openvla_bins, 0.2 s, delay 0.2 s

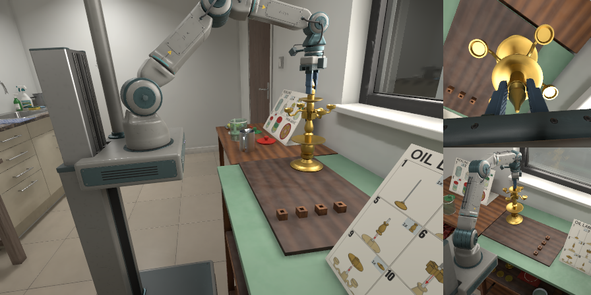R 341 -219 873, 6 94 33, 71 -27 65, 28. Base. Camera 422, -6 -94 -32

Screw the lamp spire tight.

128 128 128 133 210 155 2 128 128 128
